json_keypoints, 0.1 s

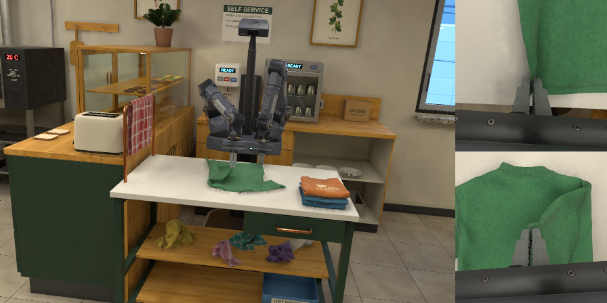R 662 -7 871, 29 3 -96, 10 -99 0, 3. L 334 120 799, -1 0 -100, -2 -100 0, 4. Base. Camera 2509 166 1452, -96 -11 -27, -13 99 6
{"right": {"points": [626.4, -11.5, 985.5, 660.3, 3.8, 870.8, 662.7, -18.8, 870.8]}, "left": {"points": [335.3, 119.9, 919.4, 334.2, 108.1, 799.4, 334.7, 132.0, 799.4]}, "base": [0.0, 0.0, 0.000]}

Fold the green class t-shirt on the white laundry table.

{"right": {"points": [624.8, 5.5, 970.5, 658.7, 22.7, 856.0, 661.6, -2.4, 855.9]}, "left": {"points": [335.3, 119.9, 919.4, 334.2, 110.1, 799.4, 334.6, 130.1, 799.4]}, "base": [0.0, 0.2, 0.000]}
